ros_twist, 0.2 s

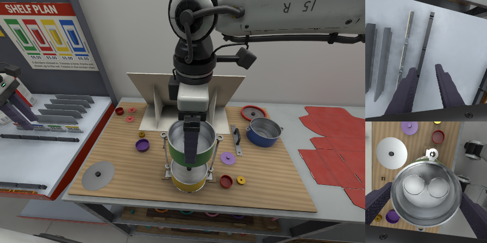R 391 49 236, 1 -1 -100, -99 -14 -1, 122. L 405 649 141, 0 0 -100, -86 -51 0, 36. Base. Head 13 45. Camera 149 18 531, 69 15 -71, 22 -98 0

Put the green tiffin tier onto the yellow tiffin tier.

right_twist: {linear: {x: 0.001, y: 0.000, z: -0.043}, angular: {x: 0.00, y: 0.00, z: 0.00}}
right_gripper: {position: 0.110}
left_twist: {linear: {x: 0.000, y: 0.000, z: 0.000}, angular: {x: 0.00, y: 0.00, z: 0.00}}
left_gripper: {position: 0.036}
cmd_vel: {linear: {x: 0.000, y: 0.000}, angular: {z: 0.00}}
head: {pan: 0.00, tilt: 0.00}
